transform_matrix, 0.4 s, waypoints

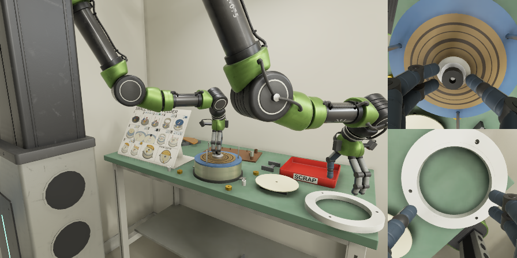R 529 -480 103, 0 0 -100, -71 -71 0, 93, tips 0 -56 145, 12 54 147, -12 55 146. L 580 -5 110, -6 -1 -100, 94 33 -6, 34, tips 0 26 146, 12 -25 146, -12 -24 147. Base. Camera -277 -501 409, 79 58 -20, 59 -81 -1
right matrix: 0.708 -0.706 0.003 0.529 -0.706 -0.708 -0.002 -0.480 0.003 -0.001 -1.000 0.103; gripper: 0.093; thumb: 0.000 -0.056 0.145; index: 0.012 0.054 0.147; middle: -0.012 0.055 0.146
left matrix: -0.326 0.944 -0.059 0.580 0.945 0.326 -0.010 -0.005 0.010 -0.059 -0.998 0.110; gripper: 0.034; thumb: 0.000 0.026 0.146; index: 0.012 -0.025 0.146; middle: -0.012 -0.024 0.147
base: 0.000 0.000 0.000

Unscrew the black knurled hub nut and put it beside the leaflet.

right thumb: 0.000 -0.055 0.146; middle: -0.012 0.055 0.147
left matrix: 0.097 0.994 -0.044 0.583 0.995 -0.097 0.003 -0.005 -0.001 -0.044 -0.999 0.111
